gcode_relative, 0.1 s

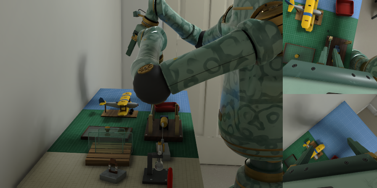R 452 -426 235, 41 -20 -89, -44 -90 -1, 110. L 369 -103 134, 0 -43 -90, -100 1 0, 18. Base. Camera 324 1060 429, 7 -97 -25, -100 -7 1

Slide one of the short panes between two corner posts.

T2 G91 G1 X0.2 Y0.3 Z0.0
M100 (base) -4.0 -7.1 0.0
